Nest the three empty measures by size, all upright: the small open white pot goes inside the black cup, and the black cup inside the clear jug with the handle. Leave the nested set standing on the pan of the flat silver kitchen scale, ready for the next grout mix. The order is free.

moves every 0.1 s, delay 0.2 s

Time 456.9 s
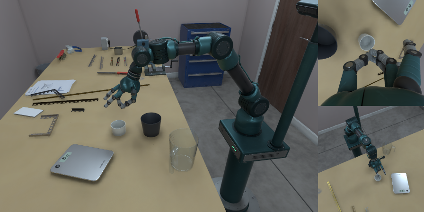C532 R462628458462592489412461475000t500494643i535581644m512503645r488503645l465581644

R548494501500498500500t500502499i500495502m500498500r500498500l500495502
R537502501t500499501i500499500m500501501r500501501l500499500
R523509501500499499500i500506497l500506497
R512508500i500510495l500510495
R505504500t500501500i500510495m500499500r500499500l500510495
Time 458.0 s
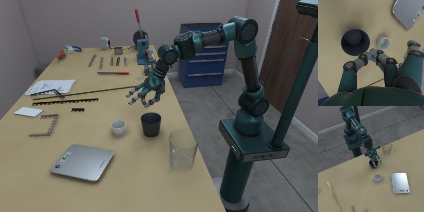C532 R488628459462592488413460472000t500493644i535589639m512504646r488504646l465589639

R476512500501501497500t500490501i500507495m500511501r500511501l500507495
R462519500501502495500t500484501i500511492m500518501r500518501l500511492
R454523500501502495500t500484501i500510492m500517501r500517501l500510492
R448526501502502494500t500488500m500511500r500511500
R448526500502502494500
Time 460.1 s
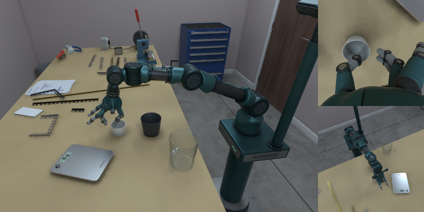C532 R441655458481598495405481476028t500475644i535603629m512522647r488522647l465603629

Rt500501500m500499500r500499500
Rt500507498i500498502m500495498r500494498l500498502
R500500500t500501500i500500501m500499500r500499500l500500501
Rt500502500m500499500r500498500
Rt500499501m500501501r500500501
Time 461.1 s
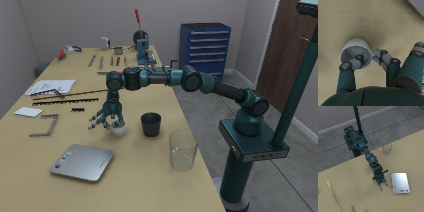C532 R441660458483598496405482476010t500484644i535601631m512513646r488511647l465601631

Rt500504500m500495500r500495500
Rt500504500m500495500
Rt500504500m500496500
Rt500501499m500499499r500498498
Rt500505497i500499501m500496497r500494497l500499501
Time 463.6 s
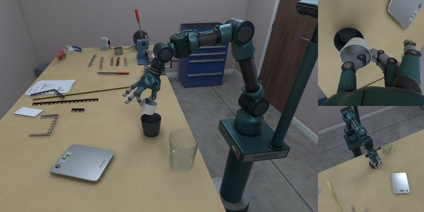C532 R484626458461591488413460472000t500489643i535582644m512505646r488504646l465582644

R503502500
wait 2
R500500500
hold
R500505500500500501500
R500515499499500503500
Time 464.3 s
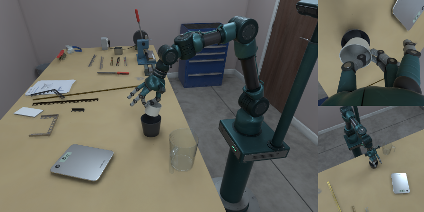C532 R488628459461591487413459472000t500489643i535581644m512505646r488504646l465581644

R499525499499500504500
R498529499499500505500
R498528499499500504500
R498526499
R498523500
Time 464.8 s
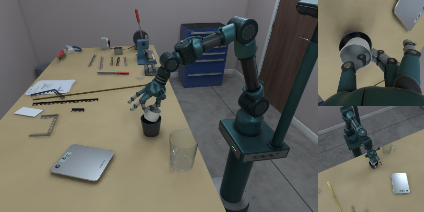C532 R487636458457589486415455472000t500489643i535581644m512505646r488504646l465581644

R499520500
R500517500
R501514500
R500510500
hold
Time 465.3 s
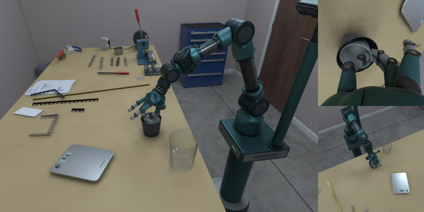C532 R486648458455588486416453472000t500489643i535581644m512505646r488504646l465581644

hold
hold
Rt500505498m500497499r500496498
Rt500501500m500499500r500499500
Rt500499500m500501500r500501500
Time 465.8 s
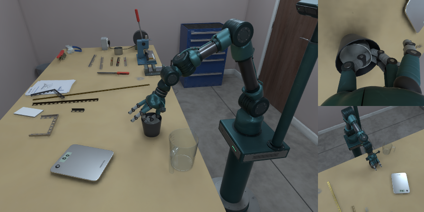C532 R486651458455588486416453472000t500489643i535581644m512505646r488504646l465581644

hold
Rt500499500m500501500r500501500
Rt500499500m500501500r500501500
Rt500498500m500502500r500502500
hold
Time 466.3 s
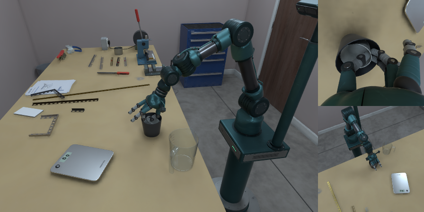C532 R486651458455588486416453472001t500487644i535581644m512507646r488506646l465581644

R501500500
Ri500505497m500502500r500502500l500505497
R501495500i500512492m500503500r500504500l500512492
R501485501500500498500i500513492l500513492
R500477500502500494500i500513491l500513491
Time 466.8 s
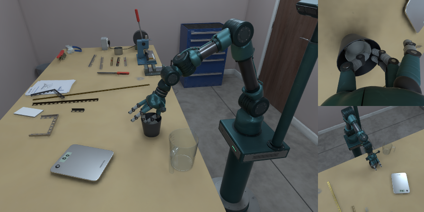C532 R487650458455588486416453472005t500486644i535583643m512509646r488508646l465583643

R499477500504500486500i500511492l500511492
R498480499506500480500i500508494r500501500l500508494
R497483500507500478500
R498487499506500482500i500502498l500502498
R499494500503500490500
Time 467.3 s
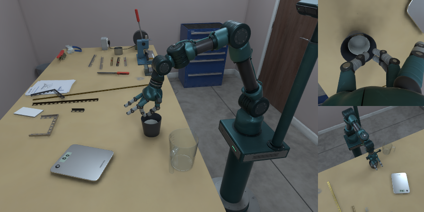C532 R487640458475596492408473470008t500486644i535601630m512511646r488512646l465601630

R500498500i500502498l500502498
hold
Ri500503497l500503497
hold
Rt500493503i500499500m500508503r500508502l500499500
Rt500474507i500491507m500524505r500527506l500491507
Rt500456505i500481512m500544504r500538505l500481512
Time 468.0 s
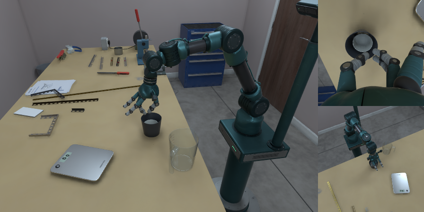C532 R487637458487599496406486469008t500486644i535601631m512512646r488512646l465601631

Rt500448500i500483510m500544501r500549499l500483510
Rt500454495i500489506m500538497r500533497l500489506
Rm500524495r500526495
Ri500502498m500514496r500513496l500502498
Rt500491496i500504497l500504497
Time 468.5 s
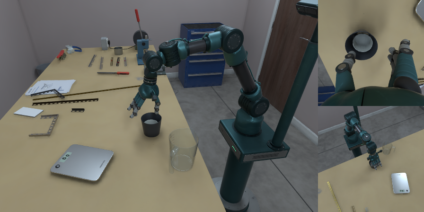C532 R487637458487599496406486469101t500441650i535577647m512560651r488561651l465577647

Rt500497498i500499499m500502499r500502499l500499499
R500501501500497500500t500502498i500495498m500496499r500496499l500495498
R500501502501493500500t500506499i500493498m500492500r500492500l500493498
R501501503502490499500t500509499i500491497m500490500r500490500l500491497
R501501503502487499500t500510499m500490499r500490499
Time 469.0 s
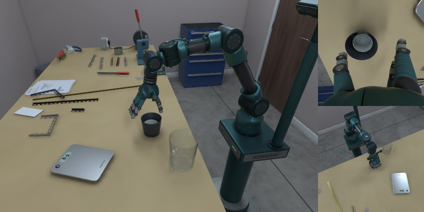C532 R487638458487599496406486468126t500427645i535571650m512572647r488572647l465571650

R501502504502484499500t500509499i500494498m500490499r500490499l500494498
R502502505503483499500t500508499i500493499m500490499r500490499l500493499
R502502505503482499500t500507500i500490500m500489500r500489500l500490500
R502502505502482499500t500507499i500490500m500489500r500489500l500490500
R501502505502482499500t500507499i500489500m500488500r500488500l500489500
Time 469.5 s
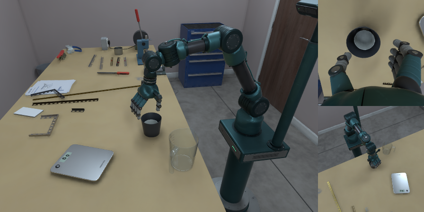C532 R488638460489599497419490443096t500440645i535557646m512554646r488554646l465557646

R501502505502482499500t500508500i500488500m500488500r500488500l500488500
R501502505502482498500t500508500i500488500m500488500r500488500l500488500
R502502505502482498500t500509500i500488500m500488500r500488500l500488500
R502502504502482499500t500510500i500488500m500495500r500495500l500488500
R502502505502481499500t500511500i500495500m500495500r500495500l500495500
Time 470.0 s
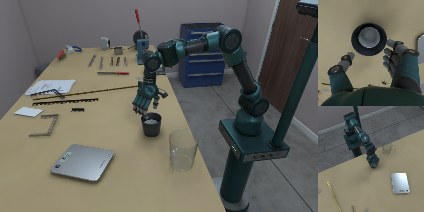C532 R488640463493600497442494419071t500448645i535540647m512537646r488537646l465540647

R501502505502482499500t500511500i500495500r500497500l500495500
R501502505502482498500t500511500i500497500l500497500
R502502505502482498500t500511500
R502502505501482498500t500506499i500497500m500496500r500497500l500497500
R502502505501482499500t500501500i500499500m500499500r500499500l500499500
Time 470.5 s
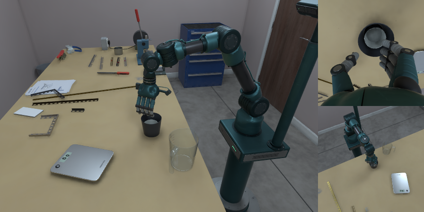C532 R489640465495600499469497405053t500459645i535532647m512531646r488531646l465532647

R501502505501482499500t500502500
R501502504501483498500t500504500i500499500m500499500r500499500l500499500
R501502504501484498500t500513497i500495499m500496499r500496499l500495499
R501501503500487499500t500502500i500501500m500501500r500501500l500501500
R501501503500491499500i500501500l500501500
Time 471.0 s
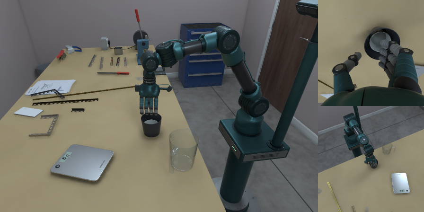C532 R490642468499600500501500400046t500465644i535530647m512529646r488529646l465530647

R501501502500495499500t500497501
R500501501500497500500
R500500500i500501500l500501500
hold
hold
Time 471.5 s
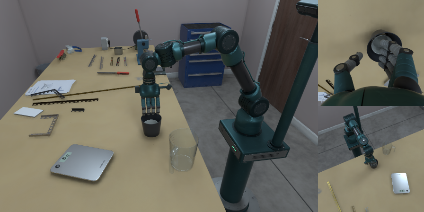C532 R490642469500600500516500401043t500469644i535529646m512530646r488530646l465529646

R501510500t500503500i500497500m500497500r500497500l500497500
R501521500t500505500i500495500m500496500r500496500l500495500
R500526500m500496500r500496500
R500522500t500505500i500495500m500496500r500496500l500495500
R500513500t500504500i500496500m500496500r500496500l500496500
Rt500502500i500499500m500500501r500500501l500499500
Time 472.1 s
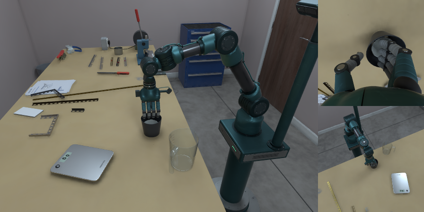C532 R490649469500600500517500401037t500471644i535526646m512527646r488527646l465526646

R500500500t500510497i500497499m500497499r500497499l500497499
Rt500502500i500499500m500498500r500498500l500499500
Rt500505499i500498500l500498500
Rt500500502m500498501r500498501
Rt500503501i500496500m500495500r500495500l500496500
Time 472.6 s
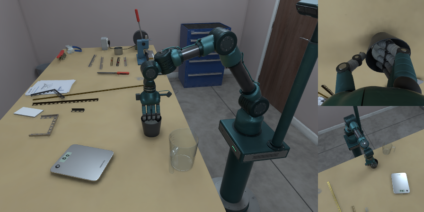C532 R491652469500600500517500401027t500478643i535522646m512523646r488523646l465522646

Rt500503501i500496500l500496500
Rt500505500i500496500m500495500r500495500l500496500
Rt500499500i500501500m500495500r500495500l500496500
Rt500499500m500495500r500495500l500495500
Rl500495500
Rt500504499i500498500m500501500r500501500l500501500
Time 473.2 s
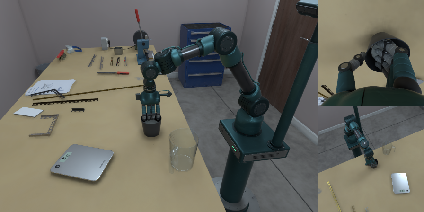C532 R491652469500600500517500401019t500479645i535520647m512516647r488516647l465518647

Rt500507498i500497500m500500499r500500499l500501500
Rt500509497i500496499l500501499
Rl500498499
Rt500506498i500496499m500499500r500499500l500496499
R500494500
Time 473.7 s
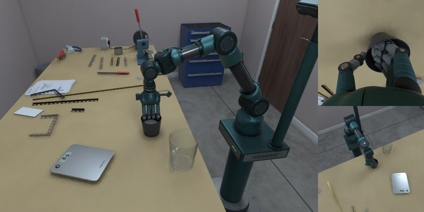C532 R490652469500600500517500401015t500481644i535520647m512514646r488514646l465518647

R500481500l500496499
R500469500
R500462500
R500460500
R500458500
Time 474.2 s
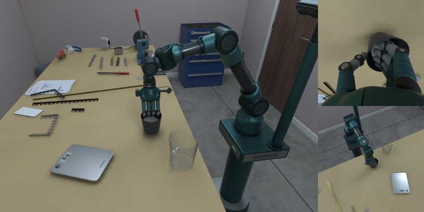C532 R490645469500600500517500401013t500482644i535520647m512513646r488513646l465518647

R502459498
R504460494500499499500
R509465483501496499500
R515475471501493500500
R522484461500492500500
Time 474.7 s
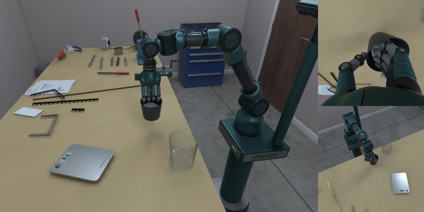C532 R492622467500600500518500402013t500482644i535520647m512513646r488513646l465518647

R525490456500491500500
R526494454500490500500
R526496453500489500500
R526495453499490500500
R525495453500490499500
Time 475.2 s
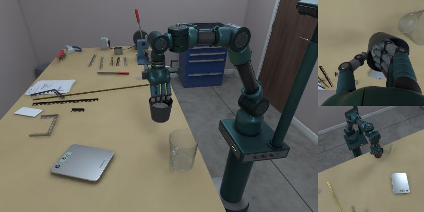C532 R504615446500600500533501406013t500482644i535520647m512513646r488513646l465518647

R525495453500489499500
R526496453500489500500
R523495458499491500500
R519496466500493500500
R512498478500495500500
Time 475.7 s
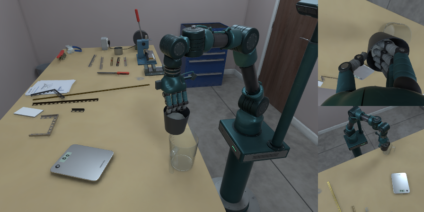C532 R517613424500600500549500413013t500482644i535520647m512513646r488513646l465518647

R507499488500497500500t500504499i500495498l500495498
R502500495
hold
hold
hold
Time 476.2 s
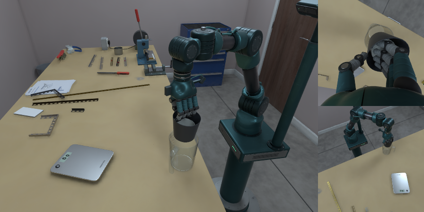C532 R523612414500600500556500417013t500482644i535519646m512513646r488513646l465518647

R500512501
R500524501
R498530502
R497529504500501500500
R497527506
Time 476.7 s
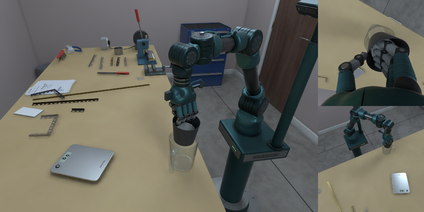C532 R523618414500600500556500417013t500482644i535519646m512513646r488513646l465518647

R497523506499501500500
R497518505
R498515504500501500500
R499512502
R499509501
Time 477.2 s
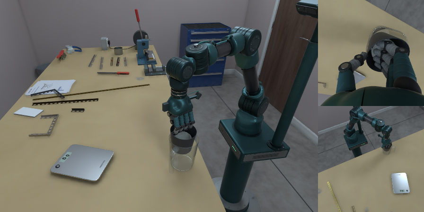C532 R521631416500600500555500416013t500482644i535519646m512513646r488513646l465518646

R499505500
R500504500t500503499i500496499
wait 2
R500505500t500502500i500497499l500497499
R500506500t500501500i500499500l500499500
Rt500499500i500501500l500501500
Rm500501500r500501500
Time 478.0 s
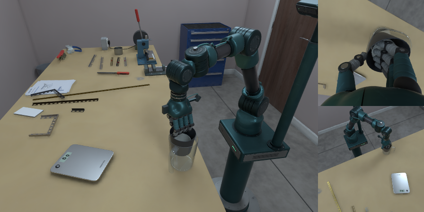C532 R521633417500600500554500416013t500482643i535520646m512513646r488513646l465518646

Rt500499500m500502500r500502500
Ri500500499l500500499
hold
Rl500499500
Ri500499500l500499500
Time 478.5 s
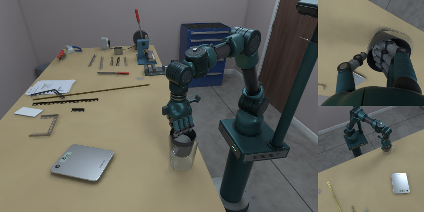C532 R521634417500600500554500416017t500479644i535522646m512515646r488515646l465520646

R500502500t500501500i500500501m500501500r500501500l500499500
R500507499t500503499i500499500m500500501r500500501
R501512498t500505499i500498499m500499500r500499500l500498499
R501515498i500497499
R501517499t500505499
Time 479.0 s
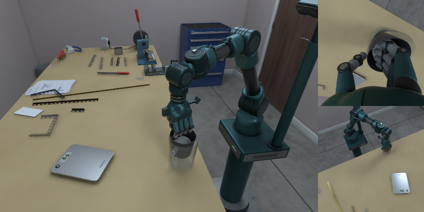C532 R521636417500600500554500416018t500479644i535523647m512516646r488516646l465521647

R501521499m500499500r500499500l500497500
R501524498
R501523498
R501520498500499500500i500497499m500499500r500499500
R501511499l500497499
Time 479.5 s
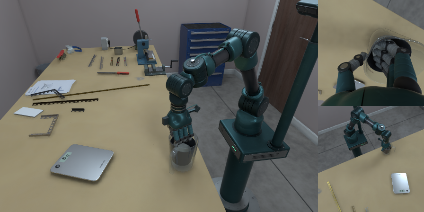C532 R521647416500600500554500416015t500481643i535522646m512514646r488514646l465521647

hold
Rt500499501i500496501m500504501r500504501l500497500
Ri500495501
Rt500498501i500495500m500505500r500505500
R500501501t500494500i500499499m500507500r500507500l500501499
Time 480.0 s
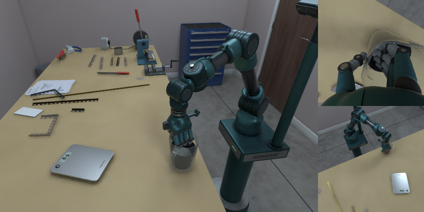C532 R522650416500600500555500416017t500480644i535522647m512515646r488515646l465520647

R500502501t500490500i500504499m500509500r500509500l500506499
R499502500t500486500i500510499m500511500r500511500l500511499
Rt500488500i500515500m500512500r500512500l500516499
R500500500t500488500i500515500m500512500r500512500l500515500
Rt500489500i500513500m500512500r500512500l500512500
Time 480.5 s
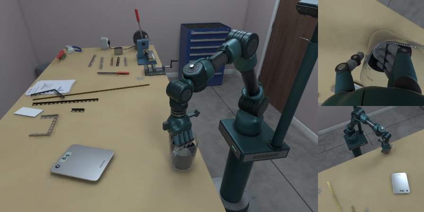C532 R522651416500600500555500416038t500470645i535526646m512526647r488526647l465527646

R500490500t500488500i500511500m500512500r500512500l500510501
R500477500t500487500i500510500m500512500r500512500l500510500
R500465500t500486500i500511500m500512500r500512500l500511500
R500462500t500486500i500511500m500512500r500512500l500511500
R501460500499500501500t500486500i500512500m500512500r500512500l500511500
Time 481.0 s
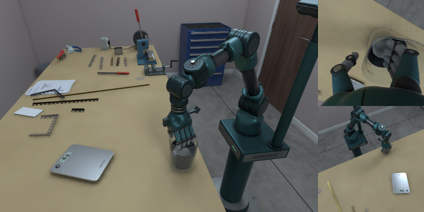C532 R522643416500600500555500417073t500454645i535546647m512546647r488546647l465546647

R503461501498500503500t500486500i500512500m500512500r500512500l500512500
R507469503496499506500t500487500i500512500m500512500r500512500l500512500
R512480504493498510500t500488500i500511500m500512500r500512500l500511500
R516489505490498513500t500485499i500511500m500512500r500512500l500509500
R518493506489497515500t500490500i500510499m500510499r500510499l500510499
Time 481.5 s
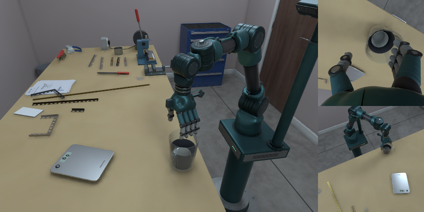C532 R524626416494600495556499417106t500438645i535562647m512562647r488562647l465562647

R519496506488497516500i500506500l500507500
R519499506488497516500t500495499i500503500m500502500r500502500
R518501506488497516500t500496499m500501500
R516503505488497516500
R515506504488497515500
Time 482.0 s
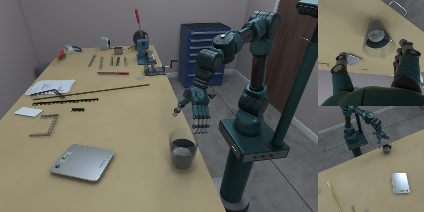C532 R532624419469591474560498420126t500426645i535574647m512574646r488574646l465575647

R514509503489497515500
R512511503489498515500
R511512502489498514500
R510514501489497514500
R510516501490497514500
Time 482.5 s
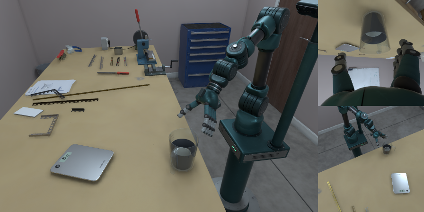C532 R539628421448572455564498423126t500424644i535574647m512574646r488574647l465574647

R509515501491498513500
R507513501492499511500
R504509500494499507500
R502506500497499504500
hold
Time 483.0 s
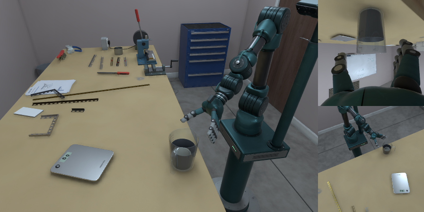C532 R543635421436551442567500426126t500424644i535574647m512574646r488574647l465574647

hold
hold
R491506493
R483513485
R478517480
R478516481
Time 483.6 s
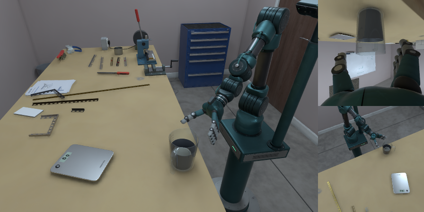C532 R542636420436549441568500426126t500424644i535574647m512574646r488574647l465574647

R479516483
R483513485
R490507491
hold
hold
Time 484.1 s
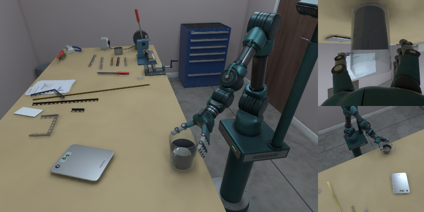C532 R532644410436549441568500426126t500424644i535574647m512574646r488574647l465574647

R500500500
hold
Rt500504500i500496500m500496500r500497500l500496500
Rt500508500i500493500m500493500r500493500l500493500
Rt500510500i500490500m500490500r500490500l500490500
Rt500511500i500490500m500490500r500490500l500490500
Rt500509500i500490500m500489500r500490500l500490500
Rt500507500i500496500m500496500r500496500l500502500
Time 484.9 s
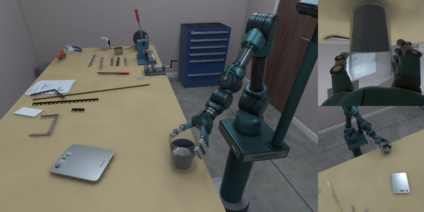C532 R531645410436549441568500426118t500430645i535567647m512567647r488567647l465567647

Rt500496500i500496500m500495500r500502500l500503500
Rt500497500i500501500m500500499r500501500l500499500
Rt500507502i500498500m500496500r500495500l500494500
Rt500518503i500495501m500494501r500491501l500491501
Rt500526504i500491501m500491502r500490502l500490502
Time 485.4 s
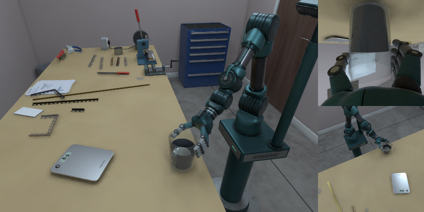C532 R531645410436549441568500426111t500432644i535558647m512558646r488563647l465565647

Rt500524503i500493501
Rt500525502i500493500m500488501r500488501l500487501
Ri500494500r500487501
R499496499
R498488499i500495500r500488501
R497481498
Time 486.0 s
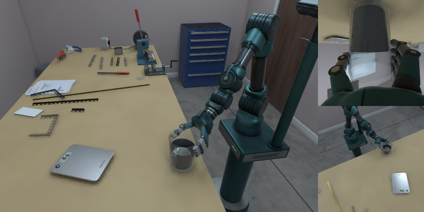C532 R531645410436549441568501426106t500435645i535553647m512557647r488560647l465561647

R498479498
R498484498
hold
R500498500
hold
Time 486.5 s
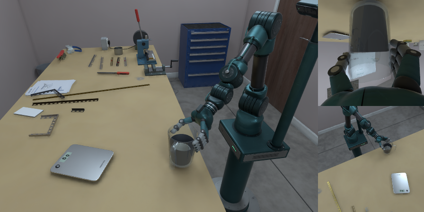C532 R530637409436549441568500426106t500435645i535553647m512557647r488560647l465561646

hold
R486499500499502500500
R471499500499504500500
R457499499500505500500
R451499499500506501500
R446499500500506501500
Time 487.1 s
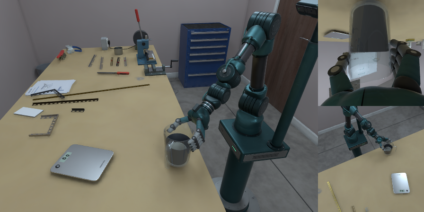C532 R524637408434549442566500425106t500435645i535553647m512557647r488560647l465561646

R446499500500506500500
R445498499500505500500
R445498499500505501500
R446498500500505501500
R446498500499505500500
